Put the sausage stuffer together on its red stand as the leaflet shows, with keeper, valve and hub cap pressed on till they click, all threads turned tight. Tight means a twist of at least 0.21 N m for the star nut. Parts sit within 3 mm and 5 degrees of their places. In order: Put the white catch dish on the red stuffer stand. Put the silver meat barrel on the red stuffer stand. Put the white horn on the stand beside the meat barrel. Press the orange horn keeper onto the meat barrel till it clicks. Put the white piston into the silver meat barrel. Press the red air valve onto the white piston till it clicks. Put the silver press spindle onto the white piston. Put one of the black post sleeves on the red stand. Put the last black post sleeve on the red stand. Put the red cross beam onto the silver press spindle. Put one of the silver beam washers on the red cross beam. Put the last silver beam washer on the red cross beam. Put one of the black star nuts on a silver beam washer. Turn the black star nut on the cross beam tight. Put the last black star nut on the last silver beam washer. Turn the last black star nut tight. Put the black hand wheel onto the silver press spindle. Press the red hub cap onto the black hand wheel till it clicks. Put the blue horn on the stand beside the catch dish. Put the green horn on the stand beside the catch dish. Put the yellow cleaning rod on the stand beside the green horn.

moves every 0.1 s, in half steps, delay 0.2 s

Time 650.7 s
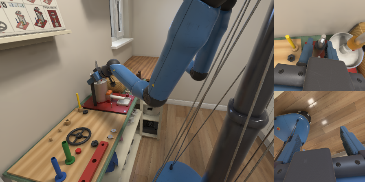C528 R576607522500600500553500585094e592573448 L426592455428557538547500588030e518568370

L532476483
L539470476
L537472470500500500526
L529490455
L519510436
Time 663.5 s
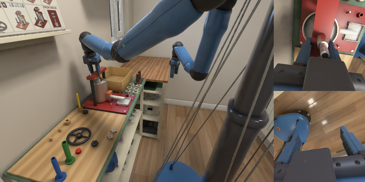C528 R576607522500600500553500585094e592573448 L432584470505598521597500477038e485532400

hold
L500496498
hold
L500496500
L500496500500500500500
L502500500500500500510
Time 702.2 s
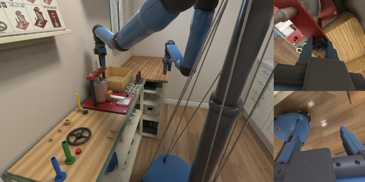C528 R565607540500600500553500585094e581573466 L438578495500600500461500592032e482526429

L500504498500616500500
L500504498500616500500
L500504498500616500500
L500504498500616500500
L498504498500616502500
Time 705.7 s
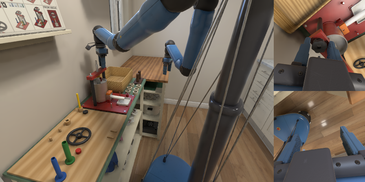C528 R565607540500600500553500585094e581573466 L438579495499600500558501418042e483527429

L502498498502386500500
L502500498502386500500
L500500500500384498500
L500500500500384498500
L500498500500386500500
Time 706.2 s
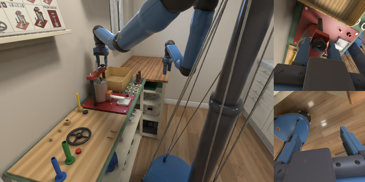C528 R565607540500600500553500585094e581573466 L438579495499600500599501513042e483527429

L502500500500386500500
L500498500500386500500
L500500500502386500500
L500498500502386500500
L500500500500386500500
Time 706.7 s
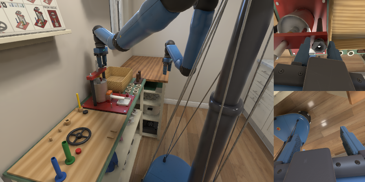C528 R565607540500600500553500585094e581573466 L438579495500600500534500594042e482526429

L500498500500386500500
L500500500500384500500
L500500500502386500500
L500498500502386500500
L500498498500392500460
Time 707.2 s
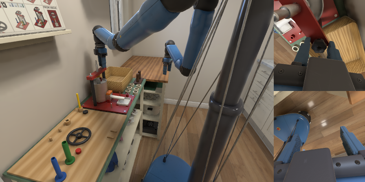C528 R565607540500600500553500585094e581573466 L438579495500600500433500574042e482526429

L500498498500432500460
L500500500500474500460
hold
L500500500500498500462
hold
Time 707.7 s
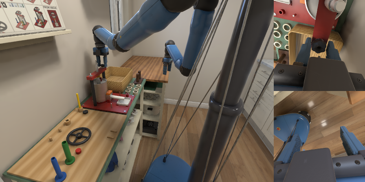C528 R565607540500600500553500585094e581573466 L438579495500600500402500519032e483527429

hold
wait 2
L500498500500550500500
L500500500500598500500
L500500500500612500500
L500500500500614500500
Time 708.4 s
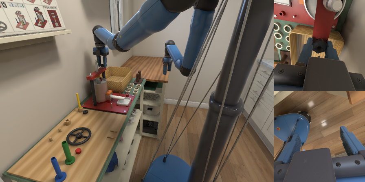C528 R565607540500600500553500585094e581573466 L438579495500600500406500533032e482526429

L500500500500616500500
L500500500500614500500
L500500500500614500500
L500500500500614500500
L500500500500614500500
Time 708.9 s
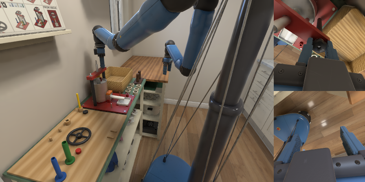C528 R565607540500600500553500585094e581573466 L438579495500600500485500599032e482526429

L500500500500616500500
L500500498500614502500
L500500498500614502500
L500500498498616500500
L500500498498616502500
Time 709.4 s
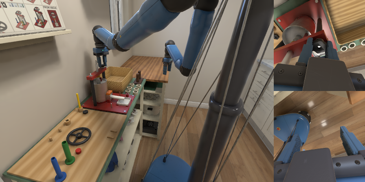C528 R565607540500600500553500585094e581573466 L438579495500600500586500551032e482526429

L500500498500614502500
L500500498500614502500
L500500498500614502500
L500500498500614502500
L498500500500614502500
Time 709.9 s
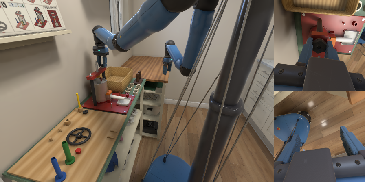C528 R565607540500600500553500585094e581573466 L438579495500600500590500457032e482526429

L498500500500616502500
L498500500500616502500
L498500500500614502500
L498500500500614500500
L498500500500608500510
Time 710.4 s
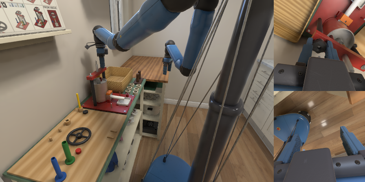C528 R565607540500600500553500585094e581573466 L438579495500600500503500400032e482526429

L498500500502568502500
L498500500500526500500
L500500500500506500500
L500498500
hold
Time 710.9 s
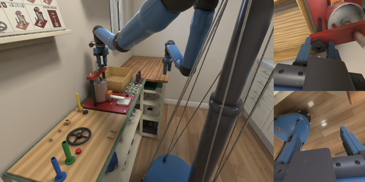C528 R565607540500600500553500585094e581573466 L438579495500600500435500424042e482526429

hold
hold
hold
hold
hold
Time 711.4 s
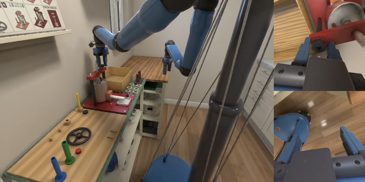C528 R565607540500600500553500585094e581573466 L438579495499600500435500424042e483527429

L500500500500452500500
L500500500500404500500
L500498500500388500500
L502498500500386500500
L502500498500384500500
L500500498500386500500
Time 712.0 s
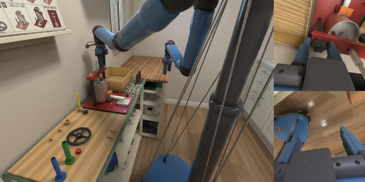C528 R565607540500600500553500585094e581573466 L438579495499600500496500400042e482526429

L500500500500386500500
L500498500502386500500
L500500500500386500500
L500500498500386500500
L500498500500386500500
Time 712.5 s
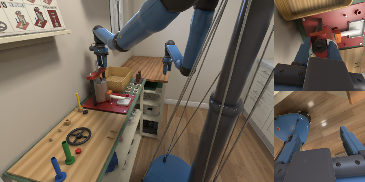C528 R565607540500600500553500585094e581573466 L438579495499600500587501450042e483527429

L502500498500386500500
L500498500502384500500
L500500500502386500500
L500500500500386500500
L500500500500386498500
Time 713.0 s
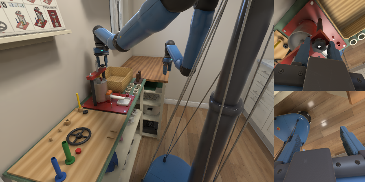C528 R565607540500600500553500585094e581573466 L438579495500600500584500554042e483527429

L500498500500386500500
L500498498500386500500
L502500500502386500500
L500500500502386500500
L500500500500384500500
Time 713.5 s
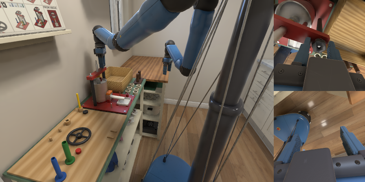C528 R565607540500600500553500585094e581573466 L438579495500600500492500600042e482526429

L500498500500386500500
L500498500502386500500
L500500498502392500460
L500500498500432500460
L500500500500474500460
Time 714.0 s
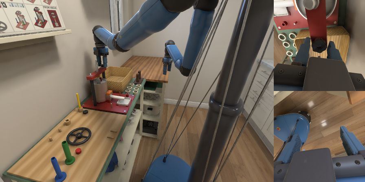C528 R565607540500600500553500585094e581573466 L438579495500600501408499540042e483527429

L500500500500494500500
hold
L500498500500500500490
L500498500500500500490
L500498500500500500490
hold
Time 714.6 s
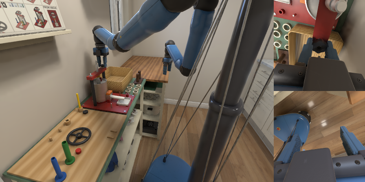C528 R565607540500600500553500585094e581573466 L438579495500600501402500519032e483527429

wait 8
L500496500500548500500
L500498500500596500500
L500498500500614500500
L502498500500614500500
L502498500500614500500
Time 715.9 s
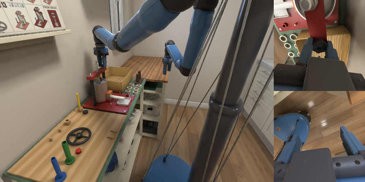C528 R565607540500600500553500585094e581573466 L438579495500600501428500569032e482527429

L502498500500614500500
L500498498500614500500
L500498498500616502500
L500498498500616502500
L502498500500614500500
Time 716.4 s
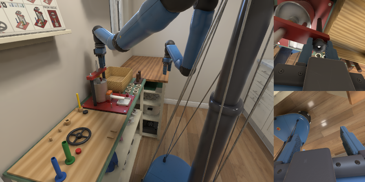C528 R565607540500600500553500585094e581573466 L438580495500600501517499599032e482527429

L502498498498614500500
L500498498500614502500
L500498498500616502500
L500498498498616502500
L500498498500614502500
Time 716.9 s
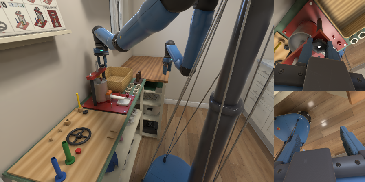C528 R565607540500600500553500585094e581573466 L438580495500600500595500531032e482527429

L500498498500614502500
L500498498500614502500
L500498498500614502500
L500498498500614502500
L500498500500616502500
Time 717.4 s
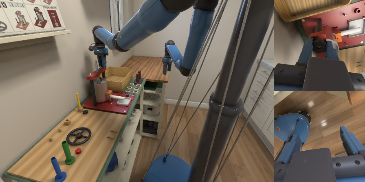C528 R565607540500600500553500585094e581573466 L438580495500600500572500430032e482526429

L500498500500616502500
L500498500502614502500
L500498500502614502500
L500498500500606500510
L500498500500570500500
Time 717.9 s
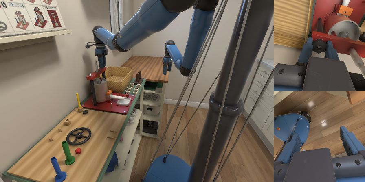C528 R565607540500600500553500585094e581573466 L438580495500600500471500404032e483526429

L500498500502528500500
hold
hold
hold
hold
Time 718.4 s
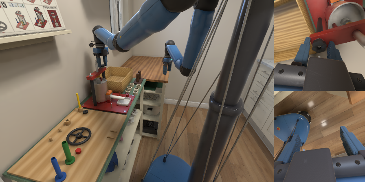C528 R565607540500600500553500585094e581573466 L438579495500600501434500425042e483527429

hold
hold
hold
L502500498
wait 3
L500500500500452500500
L500500500500404500500
L500498500500388500500
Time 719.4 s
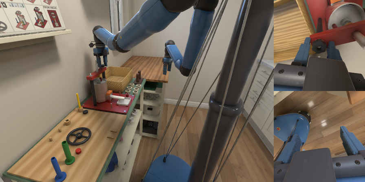C528 R565607540500600500553500585094e581573466 L438580495500600501438500422042e483527429

L500498500500386500500
L500500500500386500500
L500500500500386500500
L500498498500384500500
L500498498500386500500
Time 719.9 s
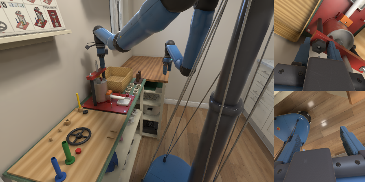C528 R565607540500600500553500585094e581573466 L438580495499600500539500408042e483527429

L500500500500386500500
L500500500500386500500
L500498500500386500500
L500498500502386500500
L500500500502386500500
